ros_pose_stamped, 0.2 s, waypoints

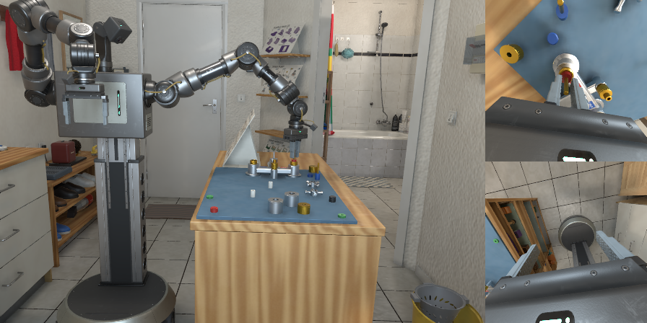R 453 61 1144, 0 0 -100, 0 -100 0, 110. L 61 820 967, 0 0 -100, 64 -77 0, 18. Base. Camera 1725 524 1292, -98 4 -21, 3 100 3
right_pose: {position: {x: 0.4527, y: 0.0610, z: 1.1441}, orientation: {x: 1.000, y: 0.000, z: 0.000, w: 0.000}}
right_gripper: {position: 0.1100}
left_pose: {position: {x: 0.0606, y: 0.8196, z: 0.9672}, orientation: {x: 0.940, y: 0.341, z: -0.002, w: 0.002}}
left_gripper: {position: 0.0180}
base: {forward: 0.0000, left: 0.0000, turn_left: 0.000}

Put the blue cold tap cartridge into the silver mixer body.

right_pose: {position: {x: 0.4528, y: 0.0608, z: 1.1441}, orientation: {x: 1.000, y: 0.000, z: 0.000, w: 0.000}}
left_pose: {position: {x: 0.0619, y: 0.8206, z: 0.9978}, orientation: {x: 0.940, y: 0.341, z: -0.002, w: 0.001}}
left_gripper: {position: 0.0300}
base: {forward: 0.0000, left: -0.0001, turn_left: 0.000}
